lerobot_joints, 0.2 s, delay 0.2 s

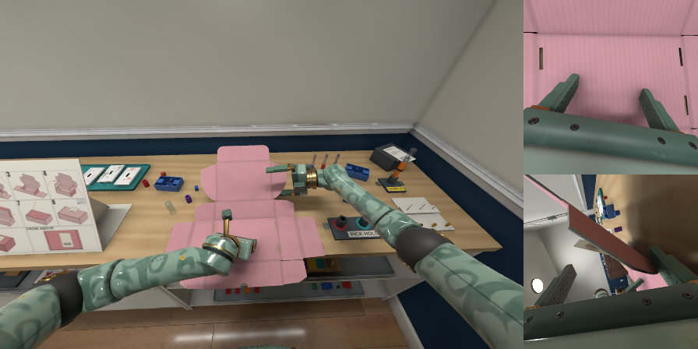R joints 53 22 -47 55 144 -72 18, 595 -58 116, 14 97 -22, -1 -22 -98, 110. L joints 44 29 -78 117 39 -97 98, 427 60 19, 57 -13 -81, -23 -97 0, 90. Torso joints 330. Base. Head -2 43. Camera 151 -3 572, 73 -2 -68, -3 -100 0
{"right_j1.pos": 53.1, "right_j2.pos": 21.6, "right_j3.pos": -46.5, "right_j4.pos": 54.9, "right_j5.pos": 144.1, "right_j6.pos": -71.8, "right_j7.pos": 17.7, "right_grip.pos": 100, "left_j1.pos": 44.1, "left_j2.pos": 29.2, "left_j3.pos": -78.0, "left_j4.pos": 117.1, "left_j5.pos": 38.8, "left_j6.pos": -97.5, "left_j7.pos": 97.8, "left_grip.pos": 82, "t1.pos": 330.4, "forward.pos": 0.0, "left.pos": 0.0, "turn_left.pos": 0.0, "pan.pos": -2.0, "tilt.pos": 43.1}

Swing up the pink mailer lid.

{"right_j1.pos": 41.4, "right_j2.pos": 22.1, "right_j3.pos": -32.9, "right_j4.pos": 67.8, "right_j5.pos": 145.6, "right_j6.pos": -82.6, "right_j7.pos": 6.1, "right_grip.pos": 100, "left_j1.pos": 44.1, "left_j2.pos": 29.3, "left_j3.pos": -78.3, "left_j4.pos": 116.4, "left_j5.pos": 38.8, "left_j6.pos": -96.2, "left_j7.pos": 97.3, "left_grip.pos": 82, "t1.pos": 329.3, "forward.pos": 0.0, "left.pos": 0.0, "turn_left.pos": 0.0, "pan.pos": -1.8, "tilt.pos": 43.1}
